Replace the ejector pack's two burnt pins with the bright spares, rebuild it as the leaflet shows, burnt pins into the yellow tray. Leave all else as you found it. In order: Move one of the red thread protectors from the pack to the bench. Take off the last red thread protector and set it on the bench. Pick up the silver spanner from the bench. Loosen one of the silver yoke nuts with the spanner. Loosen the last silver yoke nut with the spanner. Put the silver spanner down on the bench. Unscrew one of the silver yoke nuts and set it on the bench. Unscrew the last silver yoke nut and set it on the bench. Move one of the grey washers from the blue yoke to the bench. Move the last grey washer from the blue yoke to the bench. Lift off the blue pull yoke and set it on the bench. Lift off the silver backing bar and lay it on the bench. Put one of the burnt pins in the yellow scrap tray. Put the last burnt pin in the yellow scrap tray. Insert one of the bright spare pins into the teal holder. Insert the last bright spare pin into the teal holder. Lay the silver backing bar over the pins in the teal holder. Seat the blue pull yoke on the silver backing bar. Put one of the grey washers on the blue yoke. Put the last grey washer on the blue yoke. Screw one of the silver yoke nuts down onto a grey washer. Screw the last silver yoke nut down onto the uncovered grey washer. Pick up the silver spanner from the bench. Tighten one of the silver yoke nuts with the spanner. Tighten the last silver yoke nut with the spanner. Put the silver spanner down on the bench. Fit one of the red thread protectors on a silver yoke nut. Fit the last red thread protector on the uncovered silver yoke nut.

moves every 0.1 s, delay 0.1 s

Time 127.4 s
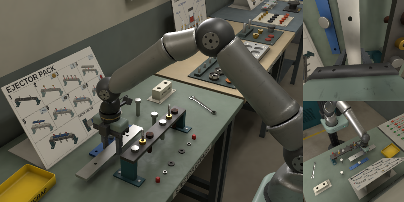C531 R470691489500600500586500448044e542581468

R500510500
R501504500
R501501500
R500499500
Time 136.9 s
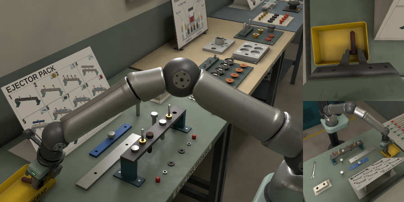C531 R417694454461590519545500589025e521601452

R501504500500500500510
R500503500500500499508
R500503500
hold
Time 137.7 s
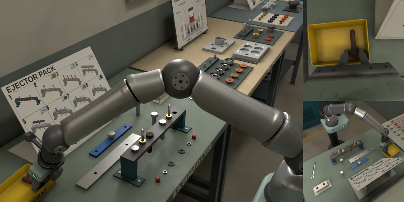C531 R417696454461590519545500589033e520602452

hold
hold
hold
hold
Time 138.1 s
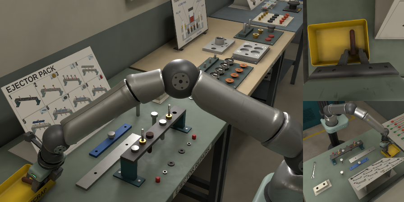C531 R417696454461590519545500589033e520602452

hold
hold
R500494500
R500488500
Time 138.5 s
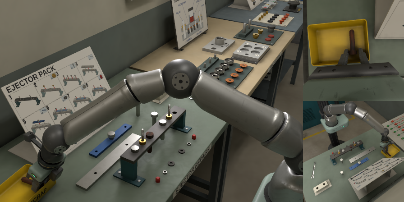C531 R417696454461590519545500589033e520602452

R500483500
R501481501
R508480504
R518481508499500498500e515480511
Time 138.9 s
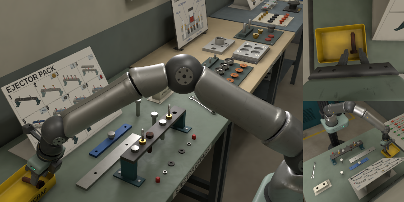C531 R418688455461590519545500589033e522599452

R529480514498501496500e521476518
R538480519497501495504
R544481520496501494500
R545482521496501492500
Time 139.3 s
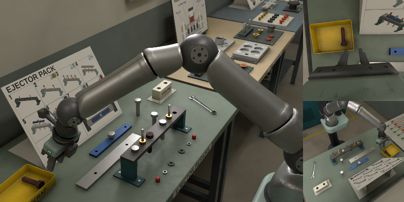C531 R432679461466593517546500589037e531588459

R545483522496502492500
R545484521496502493500
R546485521496501493500
R546485522496501493500
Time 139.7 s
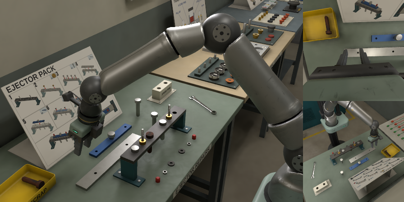C531 R452672470477596512548501588037e545577465

R547486522496501493500
R547486522496501493500e532485511
R546487522496502492500
R547488522496502492500
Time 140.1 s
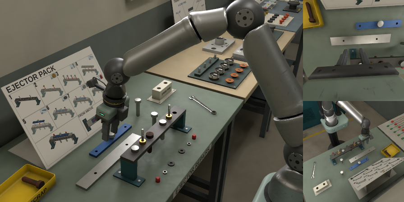C531 R473666480486599507550501587037e560569470

R547489521496501492500
R547491522496501493500
R542495521497501494500
R535499517498501496500
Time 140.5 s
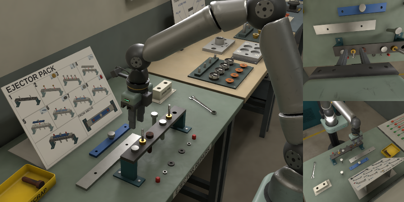C531 R493661490497600502551500586037e573563470

R522508511
R511518506499500499500
R504528502
R501532501
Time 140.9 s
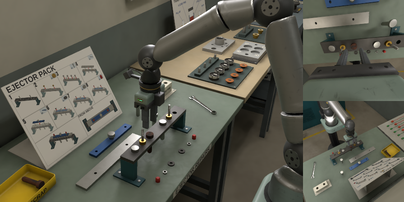C531 R502667494500600500552501586037e577562471

R500525500e492509511
R500515500e495506508
R500508500e497503504
R499505500e498502502
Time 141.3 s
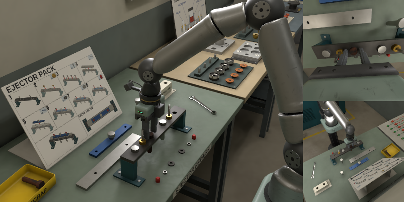C531 R502676494500600500552500586037e574565475

R500503500e499501501
hold
hold
R500500500500500500463
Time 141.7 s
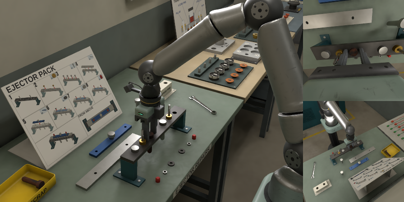C531 R502677494500600500552500586037e573566476

hold
hold
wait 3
R500490500
R500480500
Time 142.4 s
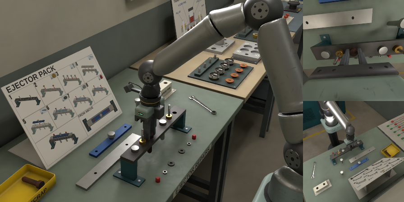C531 R502677494500600500552500586025e573566476

R500473500
R500471500
R500470500
R499472499
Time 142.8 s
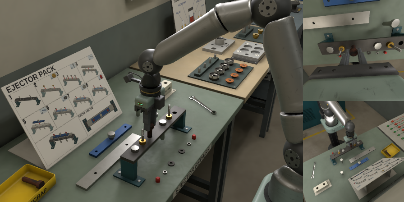C531 R502667494500600500552500586025e577562472

R492477496
R483482492501500501500
R470489487502499503500
R460495482503499504500
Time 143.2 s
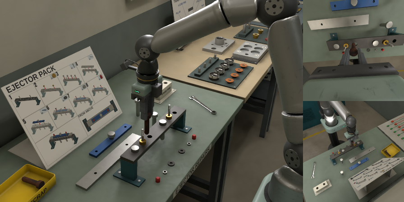C531 R498656492499600500552500586025e578560468

R454499479503499506500e478511504
R454501479503499507500
R455503480503499507500
R453505478503498507500
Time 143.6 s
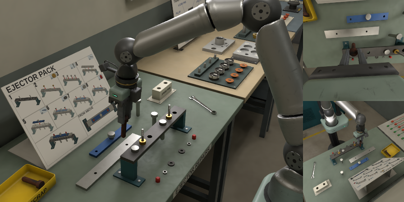C531 R479655484491600505550500586025e568565469

R453506479503499506500
R454506479503499506500
R455507479504499506500
R455507479504499506500
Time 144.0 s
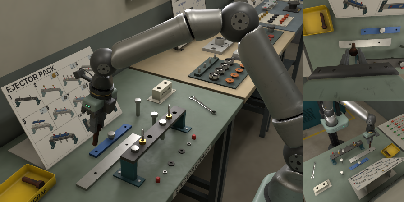C531 R458658474482598509549501587025e555571467

R454508479503499506500
R455509480503499506500
R455509479503498507500e470524489
R454509479504498507500e470526487
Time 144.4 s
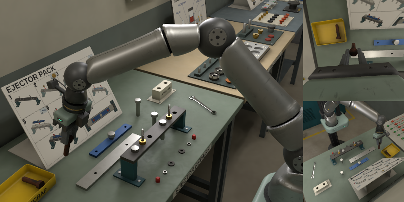C531 R438662465474596513547500588025e540580462

R454510480504499506500
R455510480503499506500
R456511480503499506500
R460511482503499505500
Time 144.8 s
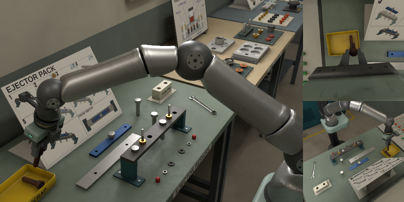C531 R418666456466592517545500589025e526593455

R468511485
R478509491501500502500
R489505496
hold
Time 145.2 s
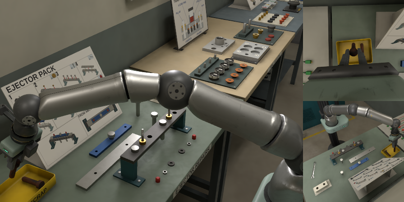C531 R404671449462590520545500589025e516609446

hold
hold
R500507500
R500515500
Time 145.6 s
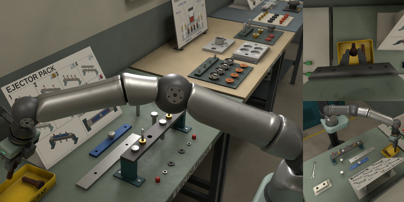C531 R403671449461590520545500589025e516610446

R500521500
R501521500
R500517500
R501511500
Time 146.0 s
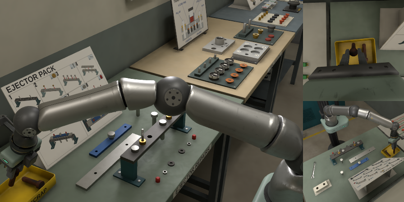C531 R403679449461590520545500589025e515612446

R506508497
R512508495
R515512493
R515516493
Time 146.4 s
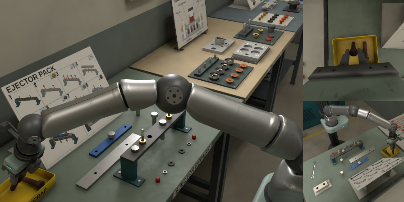C531 R406684448460590520545500589025e516609447

R512519494
R509520495e500501503
R507520497
R504517498
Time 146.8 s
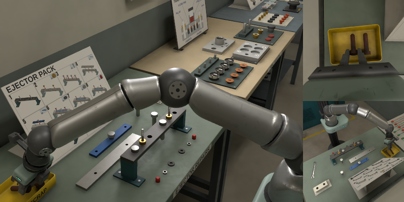C531 R411691445461590520545500589025e518606447

R502510499
R500503500500500500510
R500503500499500499508
hold
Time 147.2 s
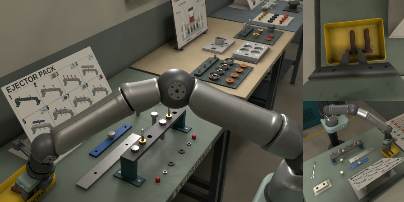C531 R413696444461590520545500589036e517607447

R500499500500500500500
R500499500
hold
hold
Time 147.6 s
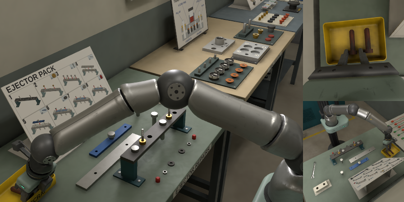C531 R412696444461590519545500589033e517607447

hold
R500494500
R500488500
R500483500
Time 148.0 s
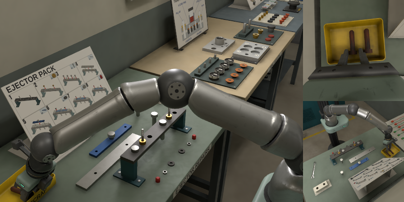C531 R412694444461590520545500589033e517607447

R501482501
R508483508
R517485516499500499500
R527487526498500497500
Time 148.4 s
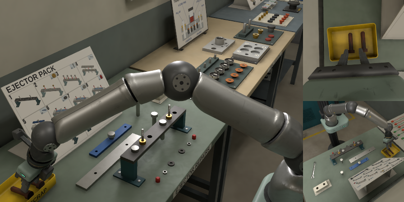C531 R415687447461590519545500589033e520602449

R534489533498501496504
R538491537497501495500
R539492537497501494500e525480530
R539493537497501494500
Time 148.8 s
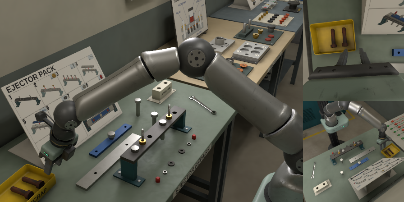C531 R430682461467593516546501589037e530590458

R539494537496501494500
R539494537496501494500
R539494537497501494500
R538494536497501494500
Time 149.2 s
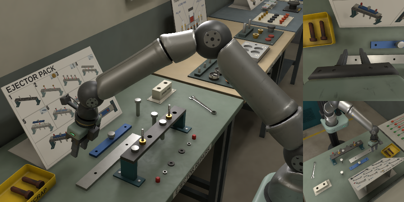C531 R448679478475596512547501588037e542583470

R538495537497501494500
R539496538497501495500e527492520
R539495537497501495500e527494520
R539495537498501494500e525495517
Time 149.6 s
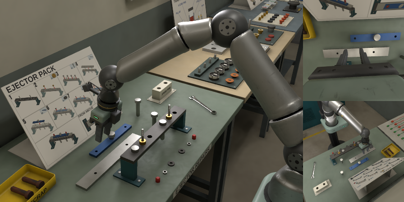C531 R465677494483598508549501587037e553578478

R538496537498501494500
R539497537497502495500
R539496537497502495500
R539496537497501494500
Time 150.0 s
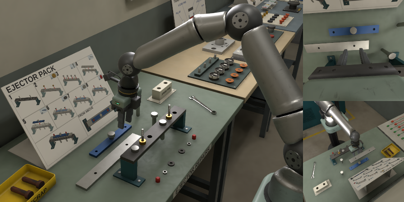C531 R482675510490599505551501586037e564576485

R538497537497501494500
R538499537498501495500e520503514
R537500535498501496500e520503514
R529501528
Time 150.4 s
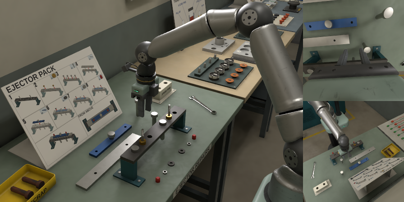C531 R499674527498600501552500586037e573576491

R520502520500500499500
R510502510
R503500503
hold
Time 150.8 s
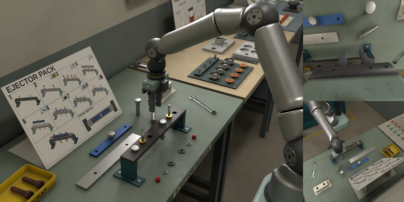C531 R507675534500600500552500586037e578577494

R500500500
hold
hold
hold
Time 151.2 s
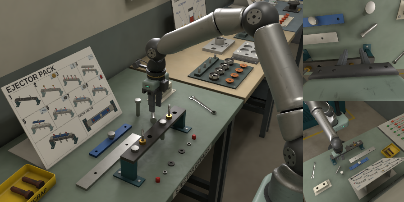C531 R507674534500600500552500586037e578577494

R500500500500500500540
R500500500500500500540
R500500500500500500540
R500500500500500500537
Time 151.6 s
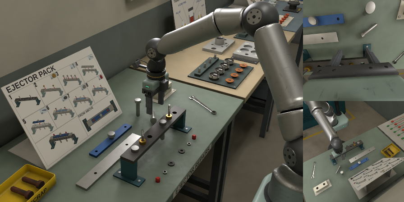C531 R507674534500600500552500586077e578577494

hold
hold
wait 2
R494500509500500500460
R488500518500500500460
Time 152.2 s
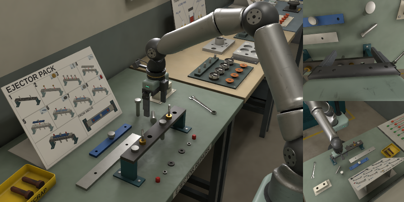C531 R507674534500600500552500586110e578577494

R482501528500500500460
R478500535500500500466
R475500539
R476501538
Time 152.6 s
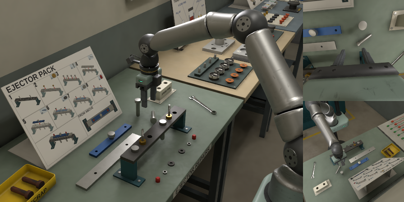C531 R499674546500600500552500585038e571586500

R481501530
R486500521
R492499511
hold
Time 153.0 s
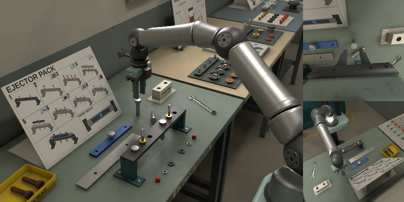C531 R491674559500600500552500585037e562599505

hold
hold
R500509500
R499517500
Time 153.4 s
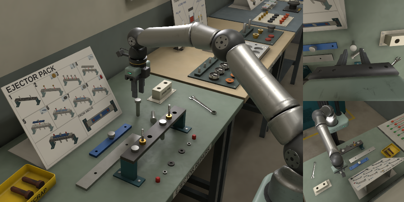C531 R490674560500600500552500585037e561600505

R498518500
R499513500
R500508500
R500505500
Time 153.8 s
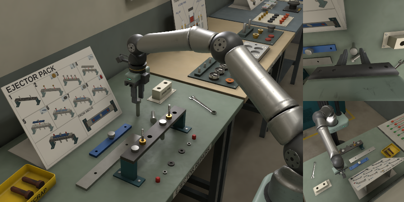C531 R490681560500600500552500585037e560603506

R500503500
hold
hold
R500499500500500500463
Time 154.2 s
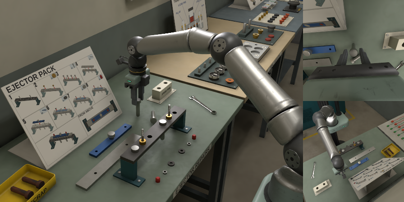C531 R490683560500600500552500585037e560603506

hold
hold
hold
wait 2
R500496500e502501502
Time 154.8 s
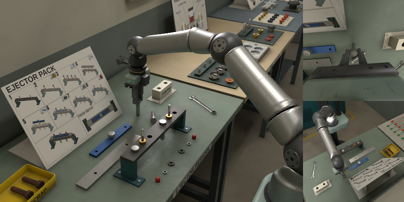C531 R490683560500600500552500585025e560603506

R500491498
R502486492
R503481483
R505477472
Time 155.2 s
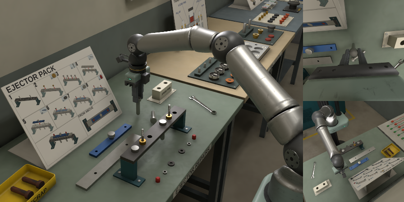C531 R490679558500600500552500585025e561601506

R507476463
R508477458
R509479457
R508480456
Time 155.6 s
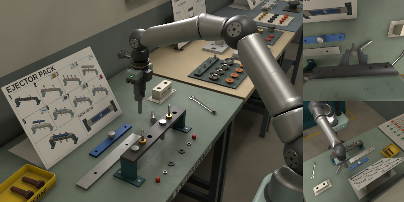C531 R493669543500600501552500585025e568586498

R508481455
R508482455e514475477
R508483455e514477477
R508484455
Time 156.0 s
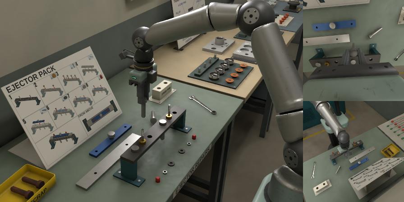C531 R496661523500600501552500586025e574573487

R508485454
R508488456
R508492460
R506498469
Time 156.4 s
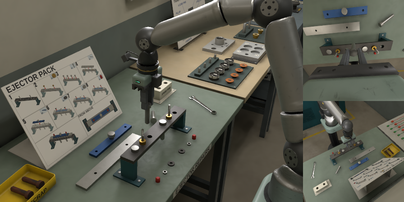C531 R500655504500600500552500585025e579563475

R503503480
R501505491
R500504497
R500503500
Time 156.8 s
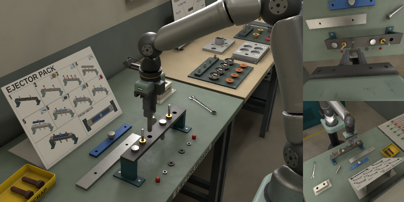C531 R502656494500600500552500585025e581560469

R500502501
hold
hold
hold
R500503500
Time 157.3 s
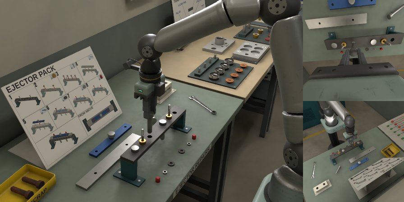C531 R502657494500600500552500585025e580560470

R500507500
R500508500
R500507500
R500507500
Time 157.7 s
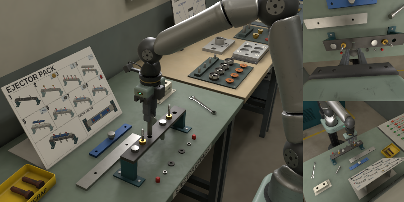C531 R502660494500600500552500586025e580561471

R500508500
R500511500
R500515500
R500520500
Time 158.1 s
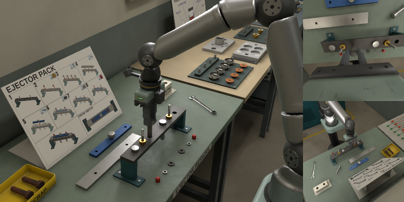C531 R502664494500600500552500585025e578562472

R500522500e494507512
R500521500
R500518500
R500513500
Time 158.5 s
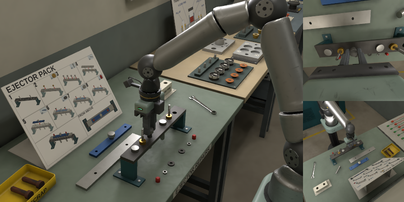C531 R502674494500600500552500586025e576565476

R500508500
R500504500
R500502500
hold
